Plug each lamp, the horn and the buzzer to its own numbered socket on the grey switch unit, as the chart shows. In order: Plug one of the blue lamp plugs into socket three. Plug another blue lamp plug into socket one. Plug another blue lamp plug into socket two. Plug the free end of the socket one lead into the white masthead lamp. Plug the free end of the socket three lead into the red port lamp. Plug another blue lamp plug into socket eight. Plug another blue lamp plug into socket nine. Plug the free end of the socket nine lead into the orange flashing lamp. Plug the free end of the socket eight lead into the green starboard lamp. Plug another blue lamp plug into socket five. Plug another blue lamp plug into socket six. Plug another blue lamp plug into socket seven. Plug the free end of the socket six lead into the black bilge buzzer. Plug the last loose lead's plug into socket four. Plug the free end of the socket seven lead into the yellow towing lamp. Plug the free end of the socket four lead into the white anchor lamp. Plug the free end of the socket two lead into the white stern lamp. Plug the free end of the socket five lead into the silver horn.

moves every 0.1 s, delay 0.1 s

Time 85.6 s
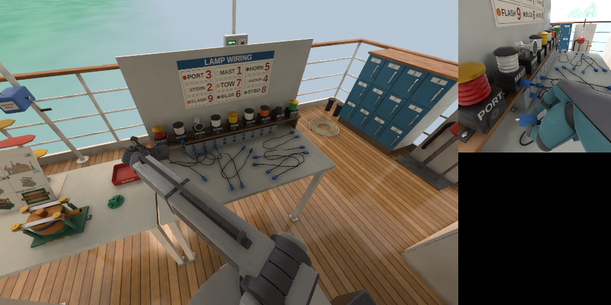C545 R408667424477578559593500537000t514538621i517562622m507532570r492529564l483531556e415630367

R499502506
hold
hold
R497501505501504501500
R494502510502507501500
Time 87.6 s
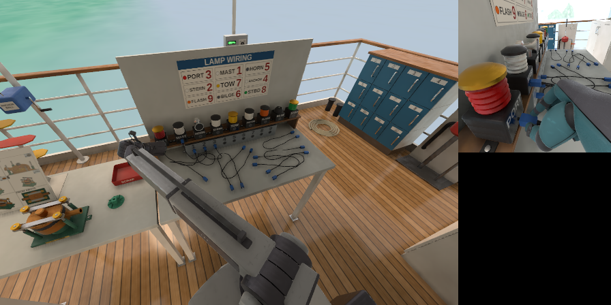C545 R403669435485576564597500522000t515538621i516562622m507532570r492529564l483531556e403632379

R497501506t509530483i507463483
R497501506
R498501507
R498501508
R497501510
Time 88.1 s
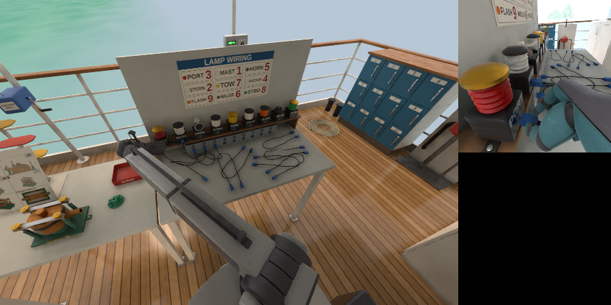C545 R402669436486576564598500522000t515539621i516563622m507532570r492529564l483531556e402632380

R497502510
R497502510t506532481i507464484
R498502510
R499501507
R499502503
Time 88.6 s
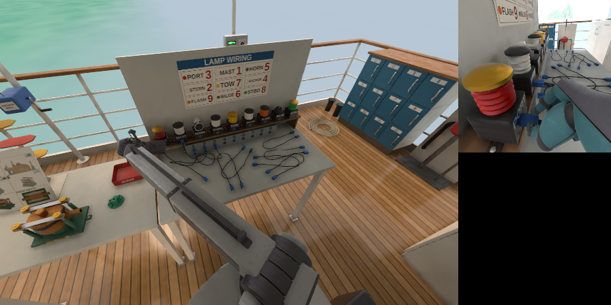C545 R401668438486576564598500522000t512540620i515564622m507532570r492529564l483531556e402632382

R500502501
R501502500
R502502499
hold
R501501500
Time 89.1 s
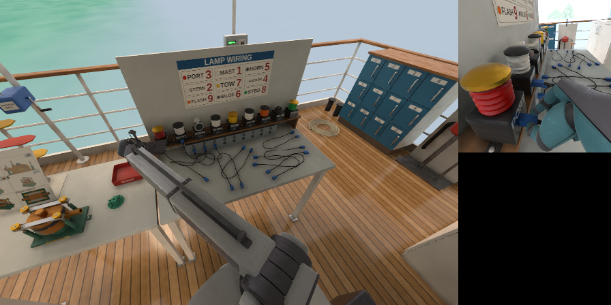C545 R402669437485575564597500522000t514540620i516564622m507532570r492529564l483531556e403632380

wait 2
Rt503517492i503481494r500500499
R500500501t499500500i499500500r500500499
Rt500499500i500501500r499500500
R501498500r499500500
R504492497t500499500i500499500r500500499
R510485493t500499500i500499500r500500499
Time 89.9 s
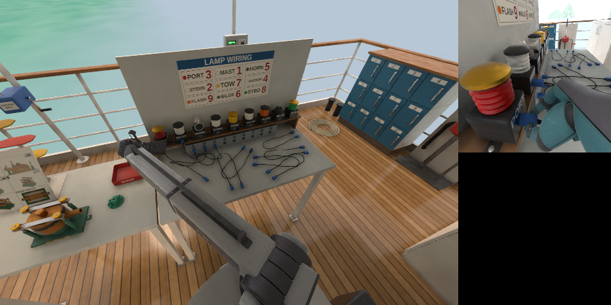C545 R402669436485576564597500523000t514538621i516566623m507532570r492529565l483531556e403632380

R524481489t500495500i500504500m500500501r500500501l500500501
R538481488498498499500t501488500i500507500m500500503r500500503l499500505
R546487490493491498500t501489501m500502511r499502509l500499507
R547495492487484496500t501492501i499503500m500501508l499501507
R545501495483480493500i499500500r499501506l500501504
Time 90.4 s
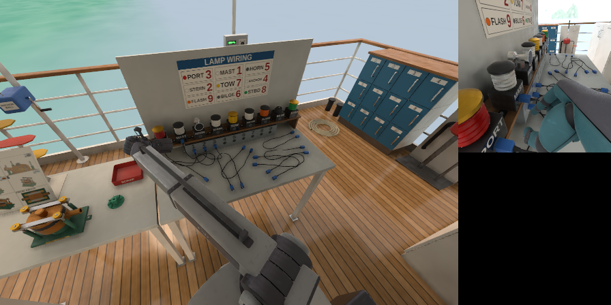C545 R416661431482578559596500528009t514528621i516571623m507532574r492529568l482530560e418624374

R541503498482478491500i499498500m500501505r500500505l500501503
R537505505482476489500m500501505r500501504l500501506
R533506512483476488500i500499500l500501506
R529507518484475486500m499501503
R526508521485475485500m499501502
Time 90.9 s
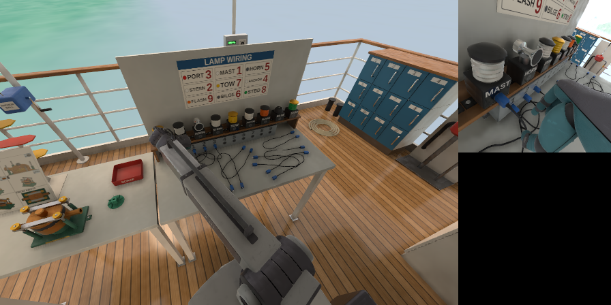C545 R437663430480595524577500564013t515525622i515570623m507534583r492531577l482532568e444618379

R524509520486475483500m500501502
R524509518488475482500m500502502
R524509515490475481500
R525510512492475480500
R525511510494474479500
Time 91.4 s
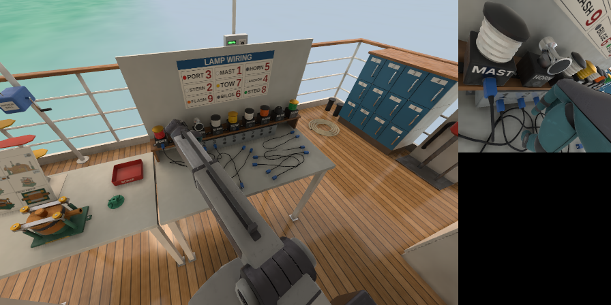C545 R451668439507600497539500592014t515525622i515570623m506536586r491532578l482532570e453619393

R526512509496474478500
R526512508498475478500
R526512508500475479500
R528513509502475479500
R530514509504476480500
